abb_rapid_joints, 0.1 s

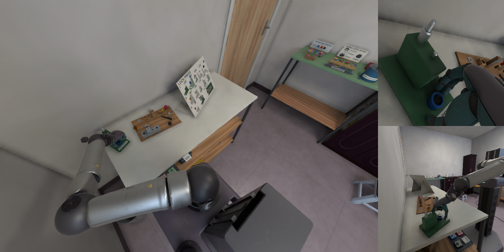R joints -63 87 -68 81 58 37 43, 632 162 30, 2 1 -100, 74 -67 1, 43, tips 15 16 125, 24 74 126, 6 75 125, -10 41 65, -22 39 59. Torso joints 727. Base. Camera -1 108 804, 46 -39 -80, -65 -76 0
MoveAbsJ [-63.3,86.9,-68.4,80.8,57.9,37.1,43.0], vmax, fine, tool0;
g_MoveTo 43.2;
Set_thumb [14.9,16.4,124.5];
Set_index [24.1,74.4,125.8];
Set_middle [6.5,74.7,125.4];
Set_ring [-9.6,40.6,65.5];
Set_little [-21.6,39.1,59.3];
Set_torso [726.6];
Set_base [0.0,0.0,0.0];

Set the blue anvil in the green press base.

MoveAbsJ [-63.2,86.9,-68.3,80.8,57.9,37.0,42.9], vmax, fine, tool0;
g_MoveTo 39.4;
Set_thumb [14.9,20.3,124.5];
Set_index [24.1,74.3,125.8];
Set_middle [6.5,74.8,125.3];
Set_ring [-9.6,39.8,66.1];
Set_little [-21.5,38.9,59.4];
Set_base [0.0,-0.1,0.0];
